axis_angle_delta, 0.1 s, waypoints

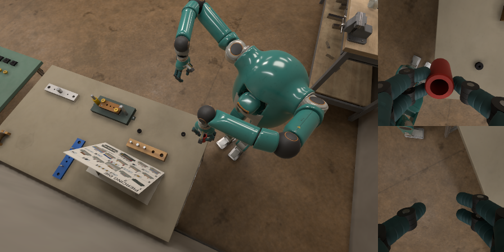R 295 -368 1068, 0 0 -100, 100 8 0, 38, tips 0 -28 146, 12 27 147, -12 27 147. L 455 -15 1079, 0 -1 -100, 51 -86 1, 25, tips 0 21 145, 12 -21 147, -12 -21 146. Base. Camera 712 217 1983, -24 -32 -92, -77 64 -2

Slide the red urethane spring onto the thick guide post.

right position: -0.1 0.0 0.0; rotation: -0.15 -0.99 -0.06 0.3; gripper: 3.8; thumb: 0.0 0.0 0.0; index: 0.0 0.0 0.0; middle: 0.0 0.0 0.0
left position: -0.1 0.1 0.1; rotation: -0.36 -0.07 -0.93 0.3; gripper: 1.1; thumb: 0.0 -0.9 -0.3; index: 0.0 0.8 -0.2; middle: 0.0 0.8 -0.2
base: -0.1 -0.6 0.4
